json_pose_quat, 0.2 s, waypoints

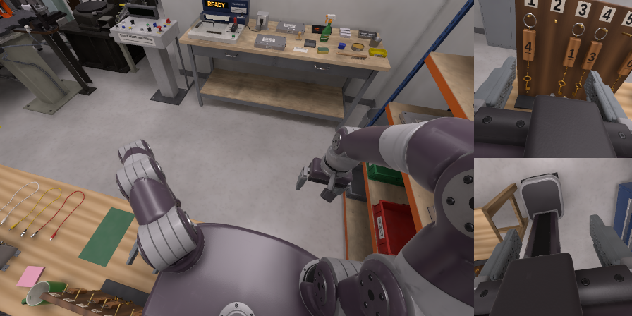R 315 -151 1271, 0 0 -100, 0 -100 0, 94. L -14 359 1033, -100 1 -7, 1 100 -1, 94. Base. Camera 10 20 1803, 55 15 -82, 26 -97 0
{"right": {"position": [0.315, -0.151, 1.271], "rotation": [0.001, 1.000, 0.000, -0.001], "gripper": 0.094}, "left": {"position": [-0.014, 0.359, 1.033], "rotation": [0.681, -0.008, -0.733, 0.002], "gripper": 0.094}, "base": [0.000, 0.000, 0.000]}

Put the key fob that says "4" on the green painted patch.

{"left": {"position": [-0.016, 0.357, 1.034]}}
